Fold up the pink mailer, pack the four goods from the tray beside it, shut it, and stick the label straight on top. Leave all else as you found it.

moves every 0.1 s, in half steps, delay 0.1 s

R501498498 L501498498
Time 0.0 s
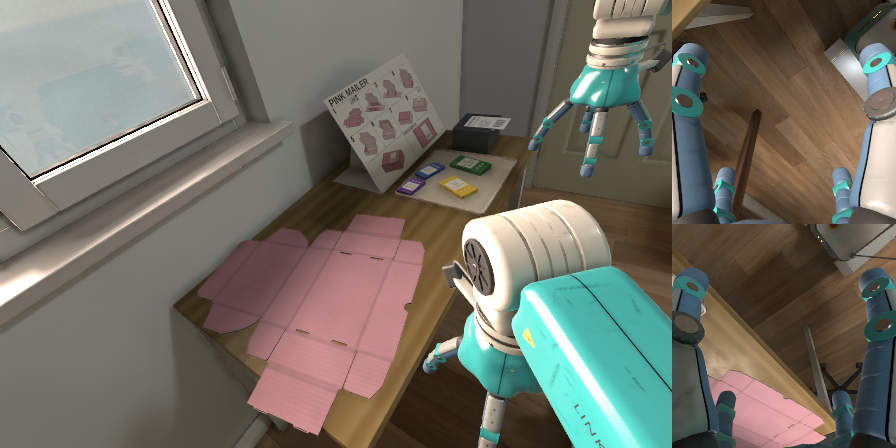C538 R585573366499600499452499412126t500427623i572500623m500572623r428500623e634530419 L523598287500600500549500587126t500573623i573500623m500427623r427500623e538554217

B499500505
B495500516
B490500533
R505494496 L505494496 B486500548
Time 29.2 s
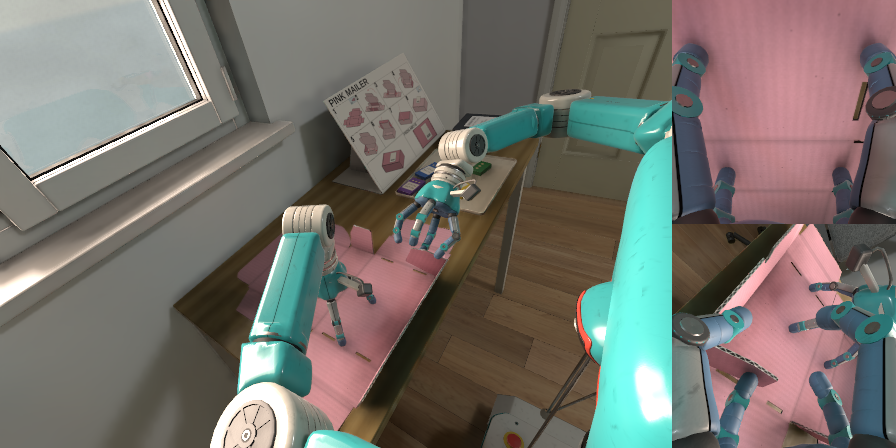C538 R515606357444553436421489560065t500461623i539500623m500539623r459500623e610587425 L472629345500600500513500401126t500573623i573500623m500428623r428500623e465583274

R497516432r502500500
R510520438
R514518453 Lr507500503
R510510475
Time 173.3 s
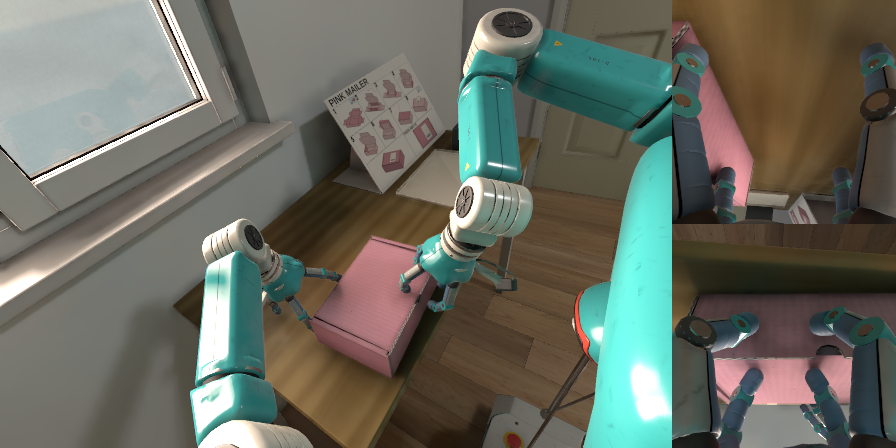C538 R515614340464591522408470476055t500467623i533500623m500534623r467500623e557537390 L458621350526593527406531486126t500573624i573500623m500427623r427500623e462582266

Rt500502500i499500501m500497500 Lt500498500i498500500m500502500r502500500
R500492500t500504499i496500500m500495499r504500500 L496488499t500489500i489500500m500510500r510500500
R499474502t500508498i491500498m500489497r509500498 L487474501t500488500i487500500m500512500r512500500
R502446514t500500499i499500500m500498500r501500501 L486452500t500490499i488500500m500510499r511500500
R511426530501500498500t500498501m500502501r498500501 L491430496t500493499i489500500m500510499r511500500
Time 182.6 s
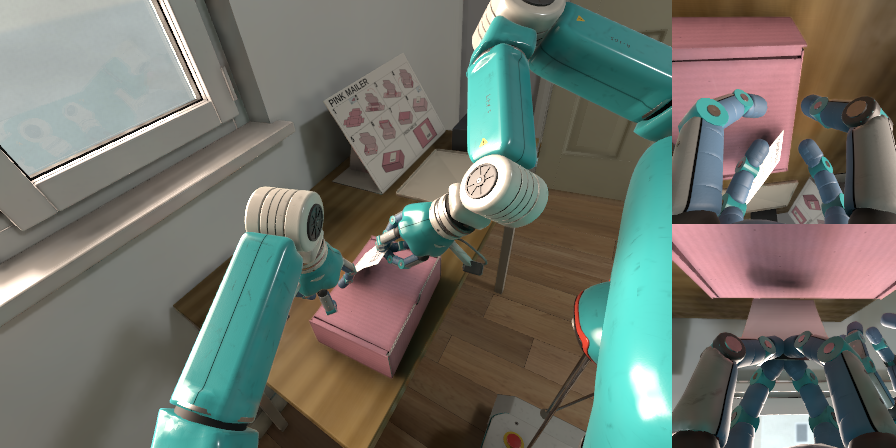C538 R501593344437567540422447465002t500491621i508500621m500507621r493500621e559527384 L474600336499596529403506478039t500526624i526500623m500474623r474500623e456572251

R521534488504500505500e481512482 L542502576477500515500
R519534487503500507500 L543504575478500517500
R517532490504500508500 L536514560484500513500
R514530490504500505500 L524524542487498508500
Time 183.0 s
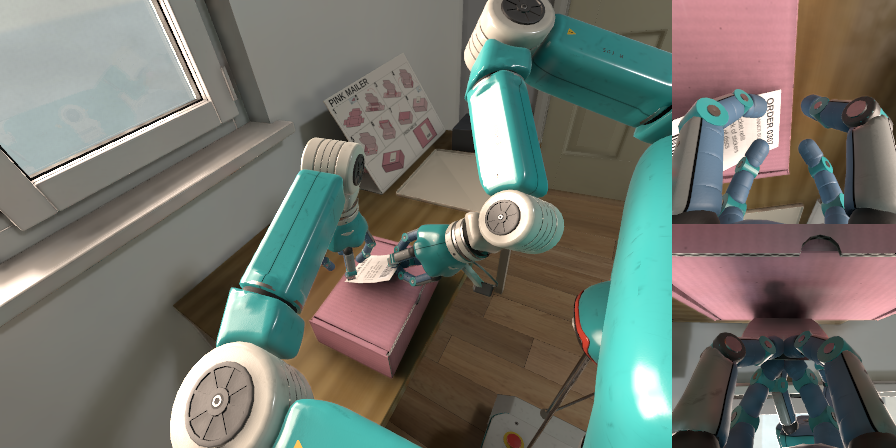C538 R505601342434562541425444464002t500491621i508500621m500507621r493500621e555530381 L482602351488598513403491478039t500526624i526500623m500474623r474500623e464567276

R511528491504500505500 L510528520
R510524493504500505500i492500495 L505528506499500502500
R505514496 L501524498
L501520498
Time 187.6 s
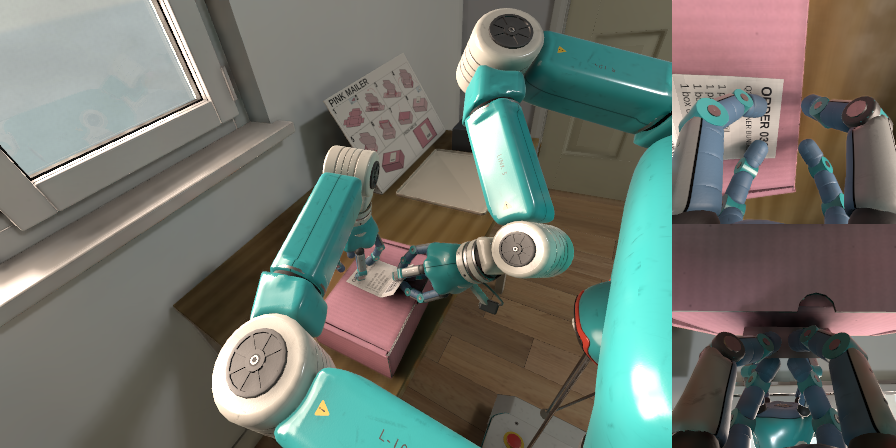C538 R506607340432559543427443463011t500489623i513500623m500512623r487500623e551535377 L485610356486599508403488478041t500526624i526500623m500472623r474500623e469569283

Rt500505500i494500500m500494500r505500500
Rt500502500i494500500m500499500r505500500 L500498500
Rt500500499i494500499m500500499r506500500 L500494500
Rt500505497i492500495m500492495r506500496 L500490497
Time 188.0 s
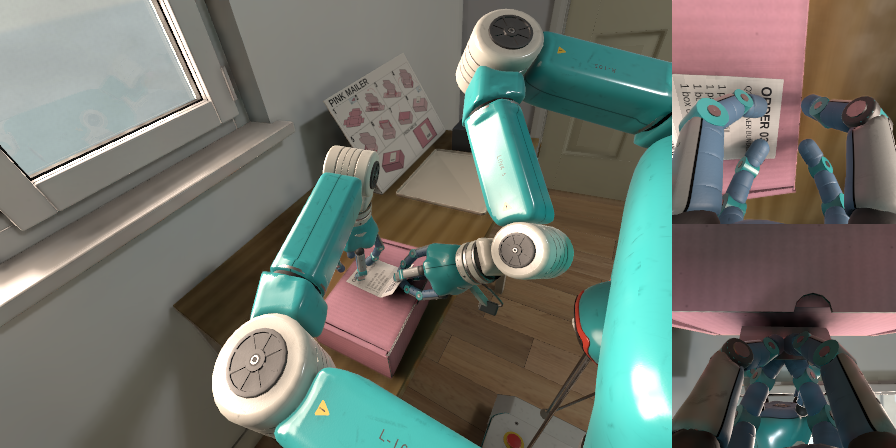C538 R506607340432559543427443463004t500492624i508500625m500509625r491500624e551535377 L485610356486599508403488478039t500526624i526500623m500474623r474500623e469569284

Rt500510494i487500491m500485492r511500492 L501488498i501500500
R503498500500498500500i486500491m500485492r512500491
R503498502500494500500
R504498505500492500500m500487493r511500493 L501496498
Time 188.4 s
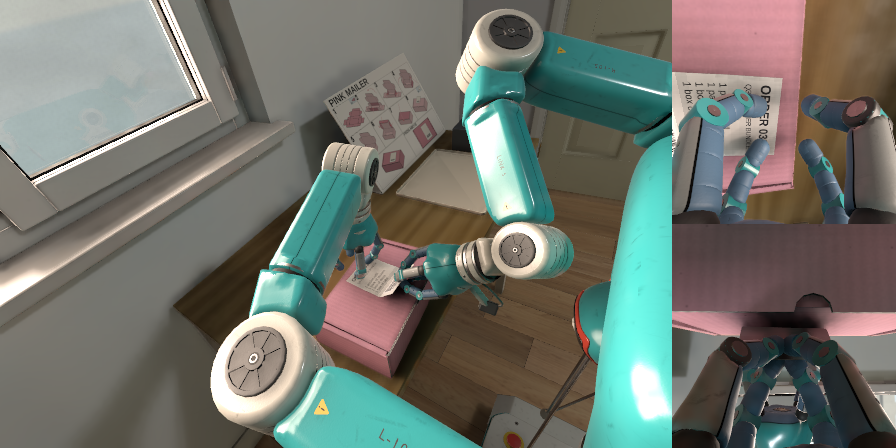C538 R506607340431559542427443462002t500492623i507500624m500508623r493500623e551535377 L484609356486599508403488478039t500526624i526500623m500474623r474500623e469569284

R505498506500490500500r511500494
R507498505500490500500
R504498505500492500500
R503498502
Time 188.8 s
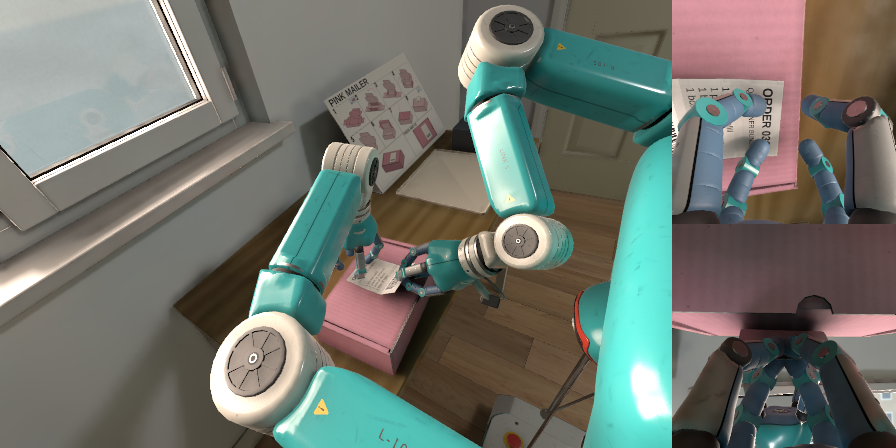C538 R507607341429559538430443458002t500493623i507500624m500508623r493500623e553535380 L484609355486599508403488478039t500526624i527500623m500474623r474500623e469569284

hold
hold
L498488489502500497500
Rt500510495i486500492m500486493r512500493 L495480479509500491500
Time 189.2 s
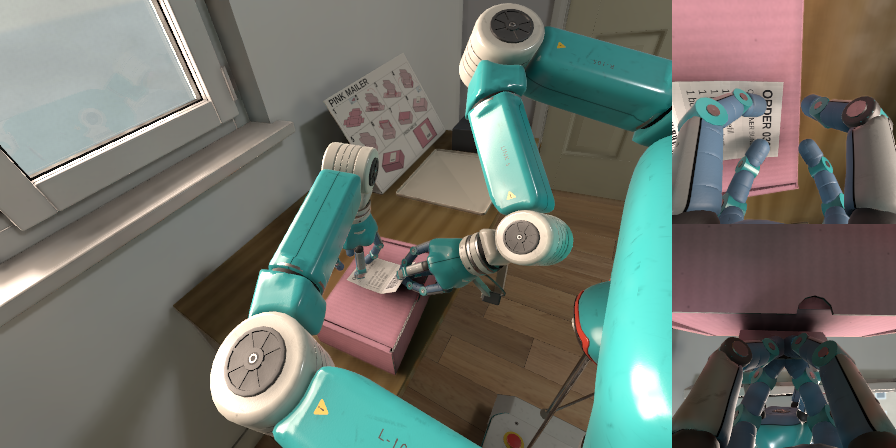C538 R507607341428559537431443456002t500493623i506500623m500508623r493500623e553535381 L484609355486599508403488478039t500526624i527500623m500474623r474500623e468569282

Ri486500491 L496484468518500481500
Rm501486492 L500494458528502471500
Rt500511494i485500490m501485491r514500492 L499498450537502462500
Ri484500490m501484490r514500491 L501498447539502459500
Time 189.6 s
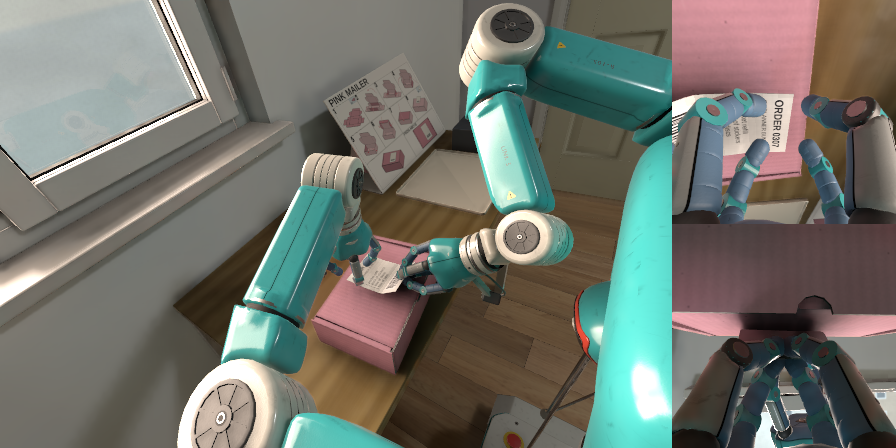C538 R507607341428559537431443456001t500493623i506500623m500508623r493500623e553535381 L484606349500598521402504478039t500526624i527500623m500474623r474500623e463573272

Rt500512493i483500489m501483490r515500490 L500498451534502463500
Rm501483490 L501502461528502471500
Rm501483490 L502510477518502481500
Rm501483490 L501516488510502490500
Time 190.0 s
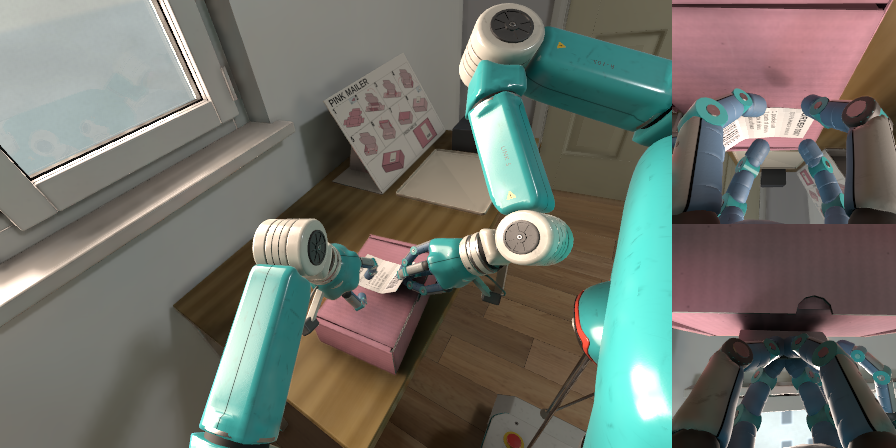C538 R507607341428559537431443456001t500493623i506500623m500507623r494500622e553535381 L485606340526585545408536485039t500526624i527500623m500474623r474500623e458586249

L501518496
L501518498
L504516498t500502500
Lt500504501
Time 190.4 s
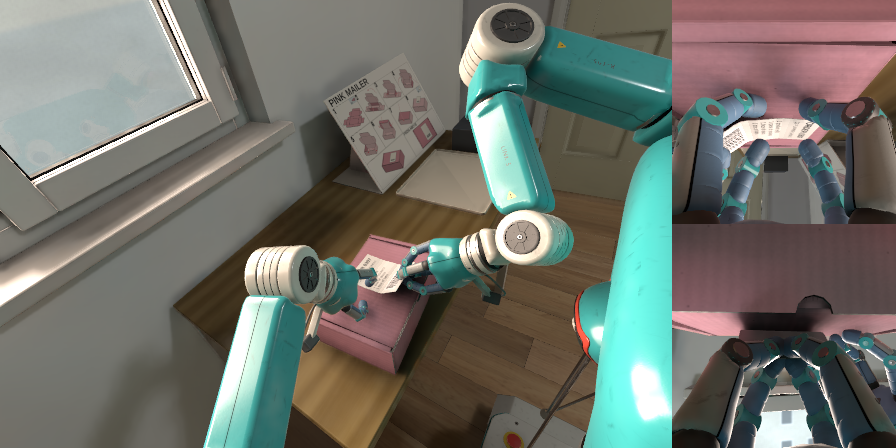C538 R507607341428559537431443456001t500493623i506500623m500507623r494500622e553534381 L484609338529582550409540488036t500523622i526500623m500474623r474500623e459590245

Lt500505502
Lt500506502
R500496500 Lt500507502i503500501
R499494502 Lt500508503i503500502
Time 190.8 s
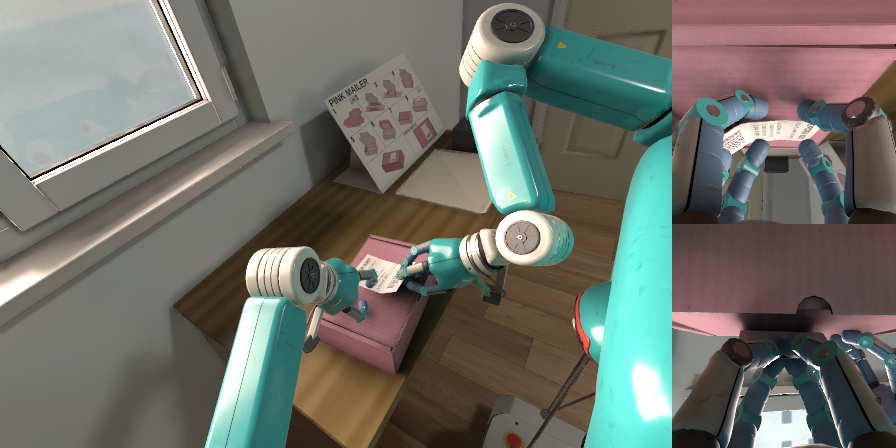C538 R507607341428559537431443456001t500493623i506500623m500507623r494500622e553535381 L484609338529582550409540488035t500523621i525500622m500474623r474500623e459590245

R495490504 Lt500509503
R494488505 Li504500502
R494488505 Lt500510504
R494488505 L503512500t500511504i505500502
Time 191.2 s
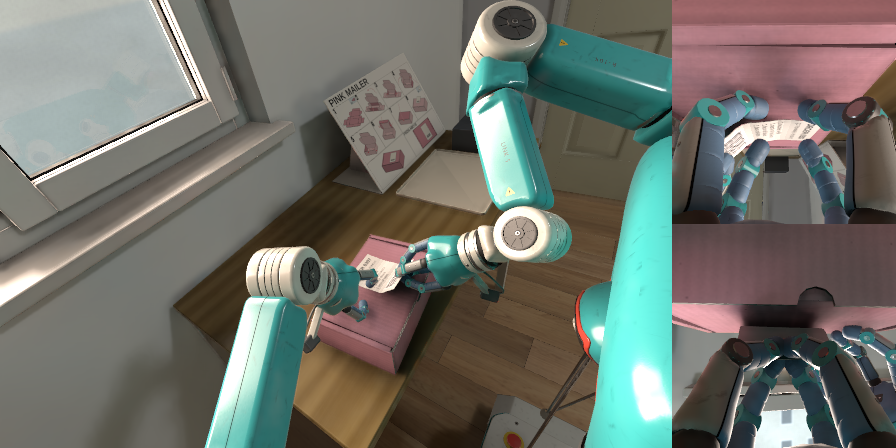C538 R506606342428559537431443456001t500493623i506500623m500507623r494500622e554534382 L485609338529582550409540488036t500523621i524500622m500474623r474500623e459590245

R494488505 Li506500502
R492488504 Lt500512504
R492490504 Lt500513504i506500502
R495488504t500509495i486500492m501487493r512500493
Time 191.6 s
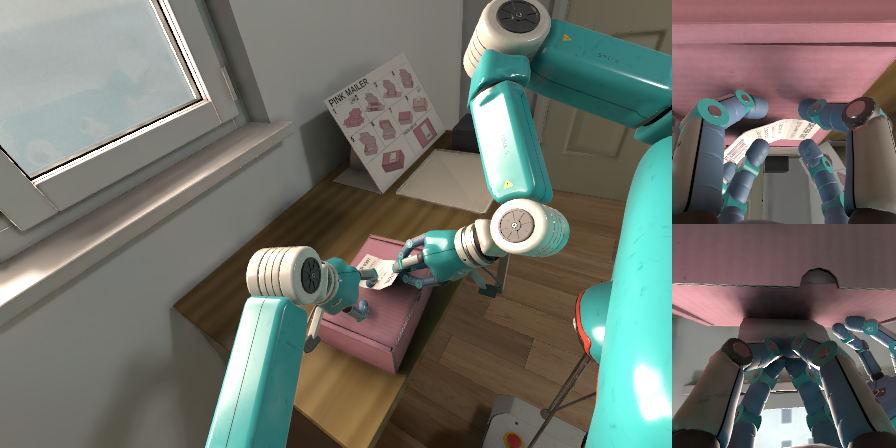C538 R505603343428559537430443456000t500494623i506500623m500507623r494500622e555532383 L485609338529582550409540488036t500523622i525500623m500474623r474500623e459590245

R498486503i488500493m501489494r510500494 Lt500514504
R496488502t500508496m501489494e506488499 Li507500502
R496490502m501489493r511500493 Lt500515504
Rt500509495i487500492m501488493r512500493
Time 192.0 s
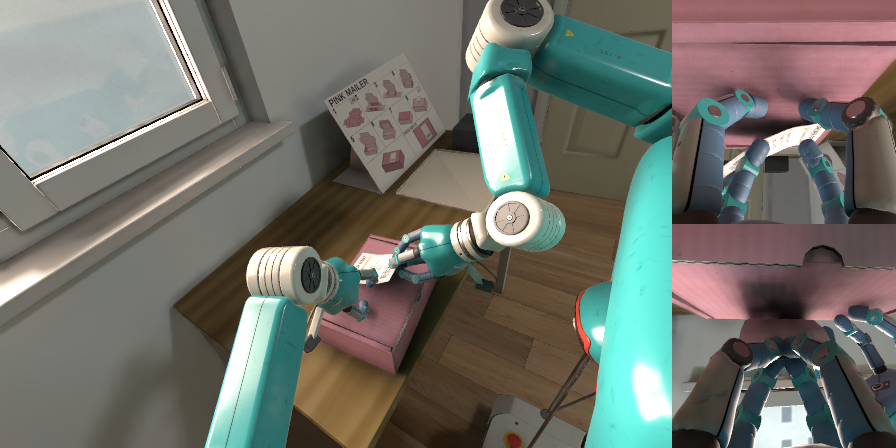C538 R504601343428559537431443456001t500493623i506500623m500507623r493500623e556531383 L485609338529582550409540488036t500524622i525500623m500474623r474500623e459590245

Lt500516503
hold
Ri486500491m501488493r513500492 Li507500501
R500494500m501487493 Lt500517504
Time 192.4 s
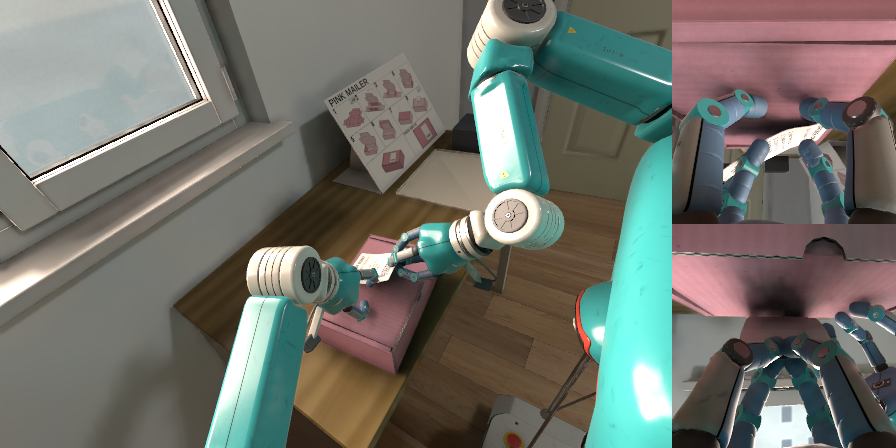C538 R504601344428559537431443456001t500493623i506500623m500507623r493500623e557530383 L485609338529582550409540488037t500525622i526500623m500474623r474500623e459590245

R496482502i485500491m501487493r514500492
R493470507500498497500t500510494i485500490m501487492r514500491 Li507500502
R490464510497494493500m501487492
R491464513494492491500i484500490m501486492r515500491
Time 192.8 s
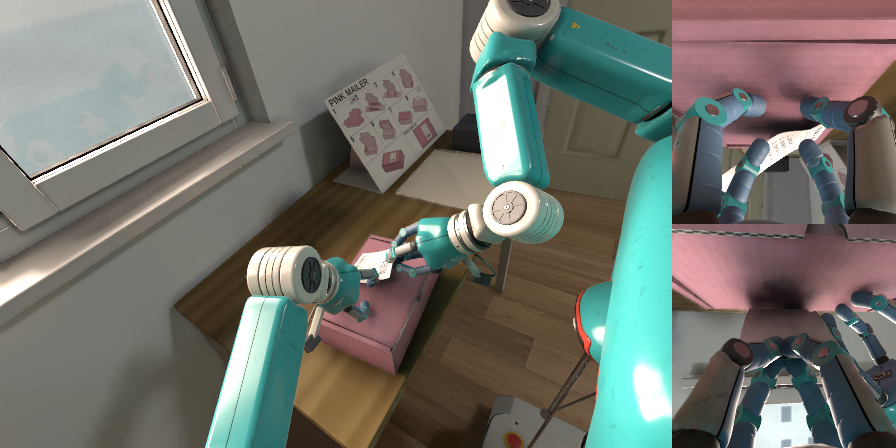C538 R503597344428560536430443456000t500493623i506500623m500507623r494500623e559528385 L485609338529582550409540488038t500525622i527500623m500474623r474500623e459590245

R494470513494490488500m501486493
R495476511495490489500t500511494i483500489m501486492r515500490
R497486505m501486492
Rm501486492r516500490
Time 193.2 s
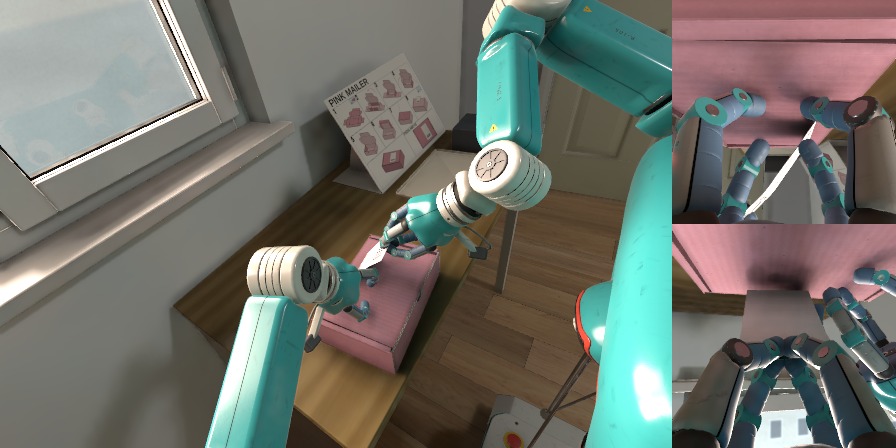C538 R502591347431566529429447453000t500493623i506500623m500507623r494500623e565525391 L485609338529582550409540488038t500525622i527500623m500474623r474500623e459590245

Rt500511493m501485491r516500489
Ri482500488m501485491
hold
hold
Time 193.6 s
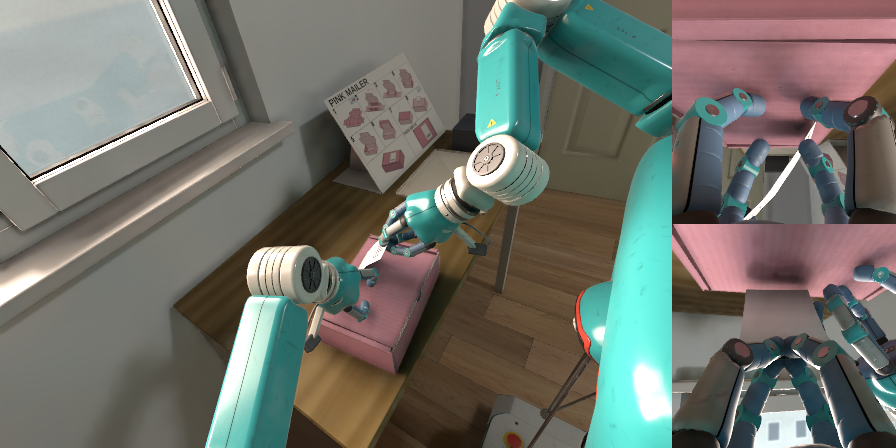C538 R502591347431567529429447453000t500493623i506500623m500507623r494500622e566525391 L485609338529582550409540488038t500525622i527500623m500474623r474500623e459590245

R499500502 Li505500501
R499502502
hold
hold
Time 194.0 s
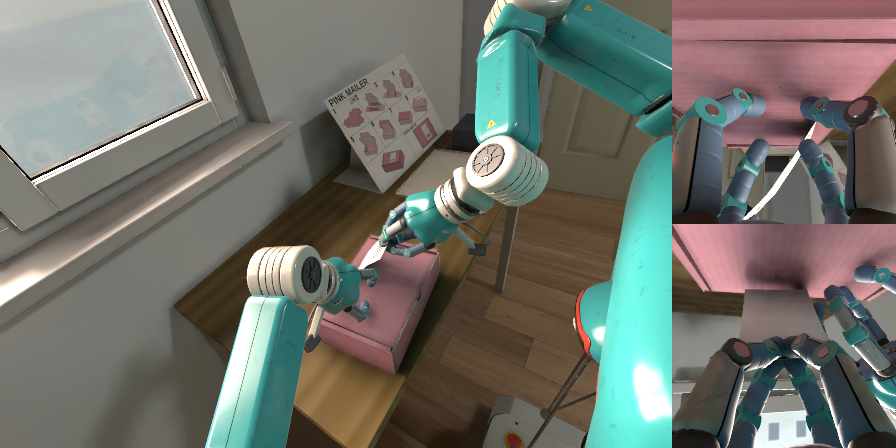C538 R502591347431566529429447453000t500493623i506500623m500507623r494500622e566525391 L485609338529582550409540488038t500525622i527500623m500474623r474500623e459590245

Li505500502
Rm501486492
R503506500496502502500 L500506500
R507518500491504506500 L500492500
R512526496493504507500e490516500 L497478500490498503500t500515503i504500501
R517528490499502509500 L499470502481498509500t500510501i498500499
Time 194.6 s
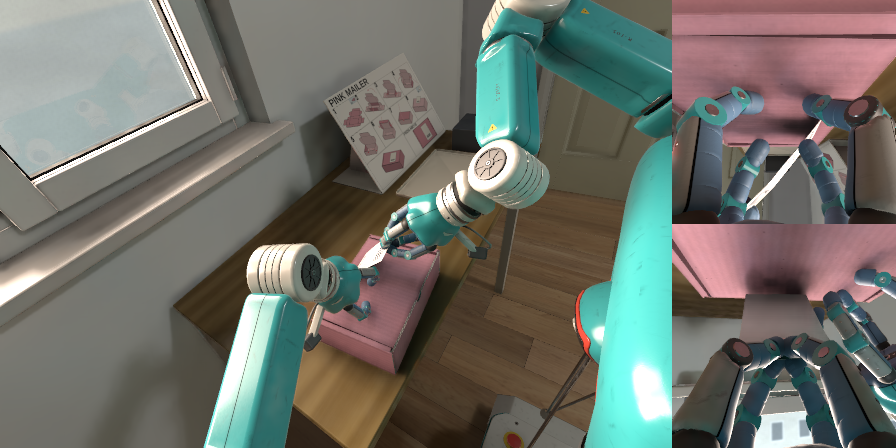C538 R503593347430566527430444456000t500493623i506500623m500507623r494500622e565527392 L485608338530582549409540488043t500530624i530500625m500474623r474500623e458589245

R518528488503500507500 L503468502475500514500t500497499i496500498
R517530490504500505500 L503474502471500516500t500489498
R516530492504500505500 L502482501475500514500t500488498i497500499
R514528490503500507500 L502486501482500512500
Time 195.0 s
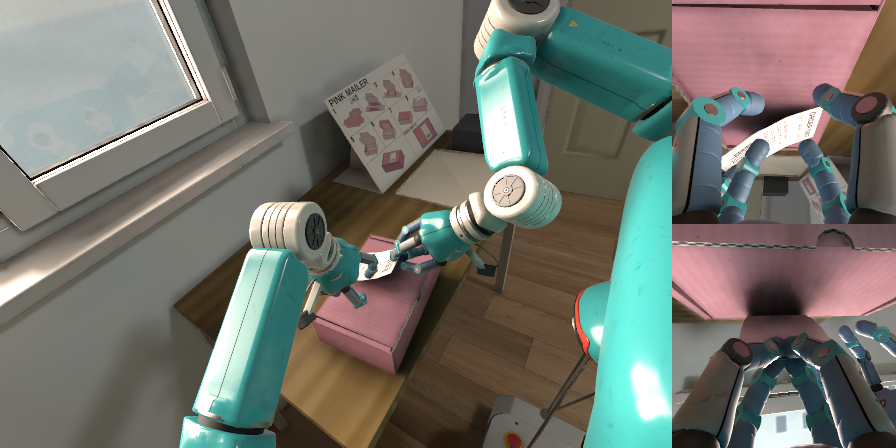C538 R506600345427562528432441456000t500493623i506500623m500507623r494500622e561530390 L485603338521592534406529481047t500535625i528500623m500474623r474500623e458580254

R510526493503500507500 L507492507486500510500t500496499i499500500
R508522496504500505500 L513498519486500510500
R505514496t500510494i481500487m501486492r517500488 L522502535481500513500
L531504546474500516500
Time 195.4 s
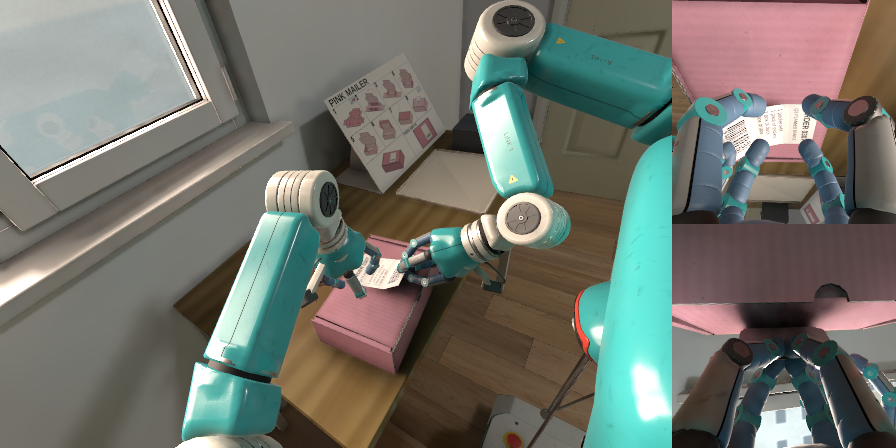C538 R508606344424558530435439455000t500493623i506500623m500507623r494500622e557535388 L486601340514597522404519478039t500527623i527500623m500474623r474500623e459574263

L533506550471500516500e542458589
L531510546474500516500e544452576
L520516531485500511500e533472553
L511522513494500505500e513500519
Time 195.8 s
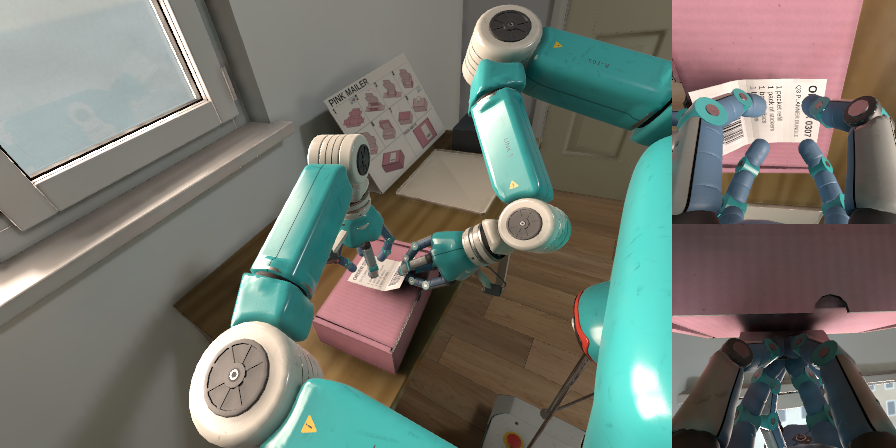C538 R508607344424558530435439455000t500493623i506500623m500507623r494500622e556536388 L492603350502600502403502476039t500527623i527500623m500474623r474500623e468565282

Re501492498 L502516501
L501504498
hold
hold
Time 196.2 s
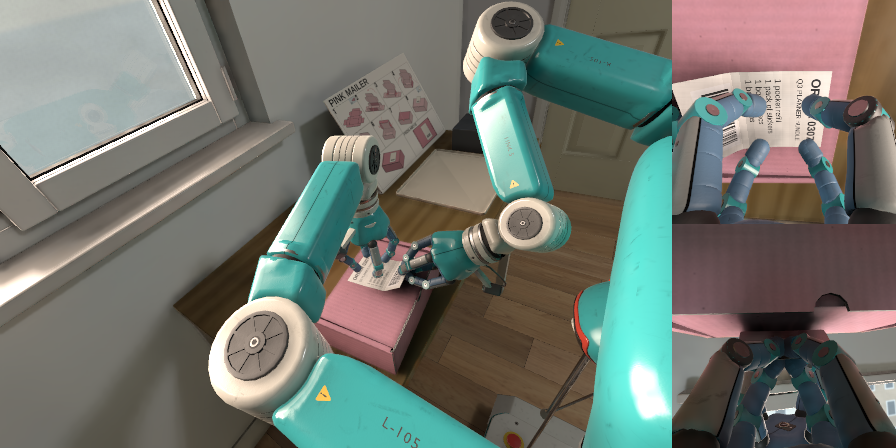C538 R508607344424558530435439455000t500493623i506500623m500507623r494500622e556535387 L493607352500600499403499476039t500527623i527500623m500474623r474500623e470565285

Rm501487492
hold
hold
R504496498
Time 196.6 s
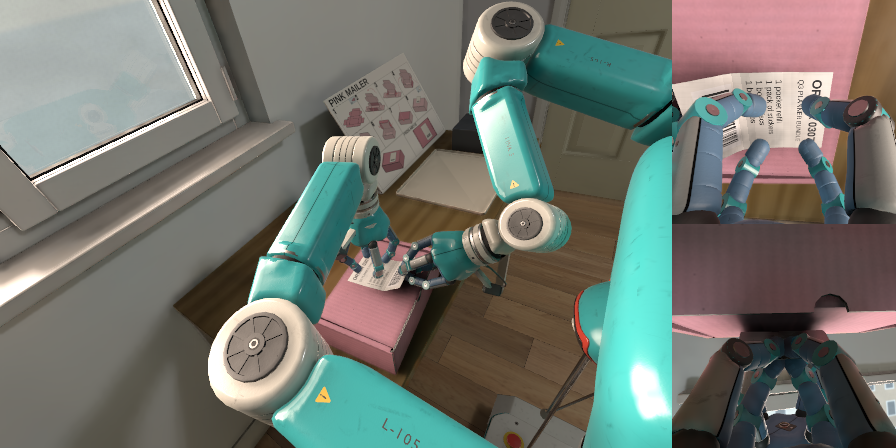C538 R508607344424558530435439455000t500493623i506500623m500507623r494500622e556535387 L493607352500600499403499476039t500527623i527500623m500474623r474500623e470565285

hold
hold
hold
Rm501487493 L502510501
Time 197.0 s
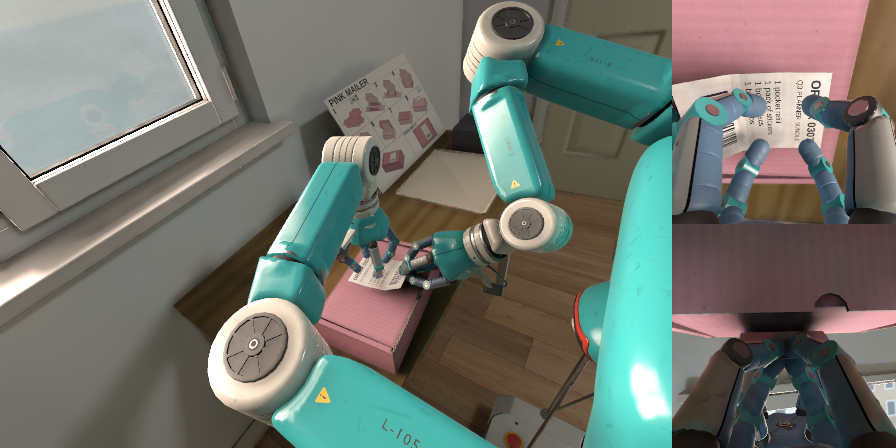C538 R508607343424558530435439455000t500493623i506500623m500507623r494500622e556535387 L493607352500600499403499476039t500527623i527500623m500474623r474500623e470565285

L502520501
L502522501
R500496500 L502518501
R500496500 L501518498m500499500
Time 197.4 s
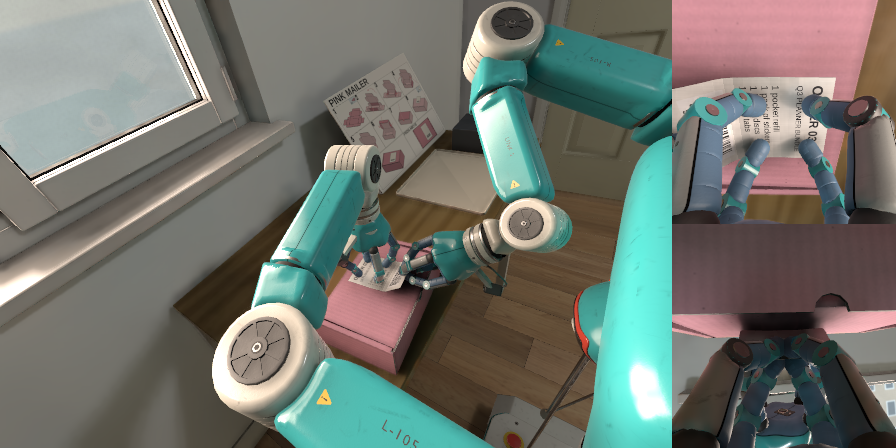C538 R508607344425558530435439455000t500493623i506500623m500507623r494500622e556535387 L493611352500600499403500476039t500527623i527500623m500474623r474500623e470567285

R500496500 L501522498
Lm500499501
hold
Lt500498500i497500500m500502500r503500500
Lt500494498i492500498m500507498r508500498
Rt500507496i485500490m501490495r514500491 Lm500508498r509500497
